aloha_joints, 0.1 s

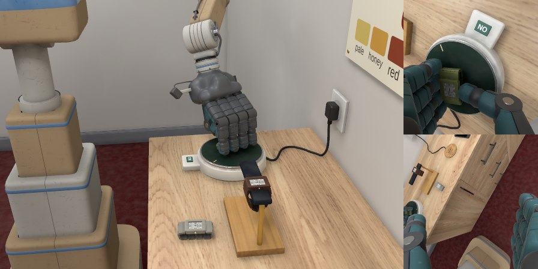R joints 50 3 83 40 -102 97, 643 19 302, 22 58 -79, 47 -77 -43, 156, tips 0 -96 181, 43 93 184, 14 93 184, -14 93 184, -43 93 184. L joints -27 62 117 38 -62 48, 334 537 50, 35 18 -92, -83 -41 -39, 26, tips 0 -7 169, 43 -59 183, 14 -59 183, -14 -59 183, -43 -59 183. Torso joints 650. Camera 1292 388 568, -88 8 -46, 10 99 -2
[-0.464, 1.077, 2.041, 0.661, -1.086, 0.844, 0.17, 0.000, -0.007, 0.169, 0.043, -0.059, 0.183, 0.014, -0.059, 0.183, -0.014, -0.059, 0.183, -0.043, -0.059, 0.183, 0.877, 0.049, 1.444, 0.692, -1.778, 1.686, 1.00, 0.000, -0.096, 0.181, 0.043, 0.093, 0.184, 0.014, 0.093, 0.184, -0.014, 0.093, 0.184, -0.043, 0.093, 0.184, 0.650]

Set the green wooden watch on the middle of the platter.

[-0.463, 1.076, 2.040, 0.661, -1.087, 0.844, 0.07, 0.000, -0.017, 0.162, 0.043, -0.052, 0.183, 0.014, -0.052, 0.183, -0.014, -0.052, 0.183, -0.043, -0.052, 0.183, 0.877, 0.050, 1.444, 0.692, -1.778, 1.686, 1.00, 0.000, -0.096, 0.181, 0.043, 0.093, 0.184, 0.014, 0.093, 0.184, -0.014, 0.093, 0.184, -0.043, 0.093, 0.184, 0.650]
